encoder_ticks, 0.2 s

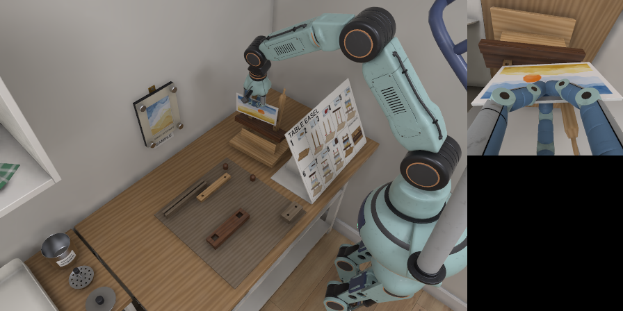R joints 14 31 87 -12 49 28, 553 -184 1035, 9 -20 -98, 81 -56 19, 0, tips 0 -5 146, 6 4 146, -10 7 146. Torso joints 308. Base. Camera 185 776 1862, 30 -61 -73, -91 -42 -2
2208,2397,3043,1916,2610,2371,0,0,-5,146,6,4,146,-10,7,146,308,0,0,2048

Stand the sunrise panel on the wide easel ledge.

2228,2443,2975,1908,2700,2413,2,0,9,138,-10,-6,134,6,-4,135,308,0,0,2048
